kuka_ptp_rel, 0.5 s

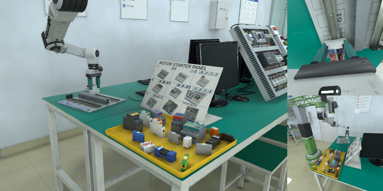R joints -90 63 89 58 -66 -76 -73, 660 459 72, 0 0 -100, -98 -21 0, 53. Torso joints 506. Base. Camera -68 -880 418, 63 73 -26, 75 -66 0

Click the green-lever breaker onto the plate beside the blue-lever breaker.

PTP_REL {A1 -3.57, A2 5.41, A3 -0.42, A4 11.29, A5 -2.96, A6 -6.80, A7 -4.52}
GRIP(57.3)
